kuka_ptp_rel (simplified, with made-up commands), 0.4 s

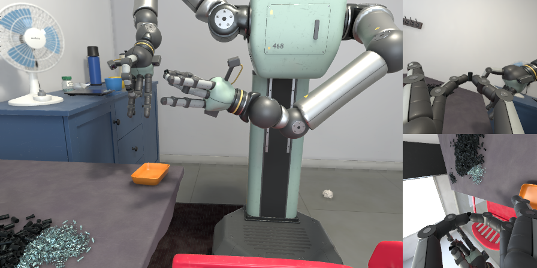R joints 9 135 -55 140 18 -19 -67, 454 -459 255, 81 -2 -58, -58 7 -81, 1, tips 0 -11 129, 23 82 143, 0 7 131, -23 86 142. L joints 76 -8 -126 71 58 -1 -171, 502 -341 291, 17 -92 36, -97 -10 21, 6, tips 0 13 145, 23 -93 137, 0 -11 146, -23 -94 136. Torso joints 588. Camera 1146 -211 334, -96 -9 -26, -10 100 0

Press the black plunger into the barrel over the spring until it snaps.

R: PTP_REL {A1 7.35, A2 -0.22, A3 -0.20, A4 0.53, A5 6.00, A6 -2.41, A7 -48.12}
R: GRIP(0.4)
R: SET_ring({ring_x 0.0, ring_y -4.2, ring_z 2.0})
L: PTP_REL {A1 -0.59, A2 -4.40, A3 2.40, A4 -6.25, A5 -3.13, A6 0.55, A7 2.40}
L: GRIP(0.0)
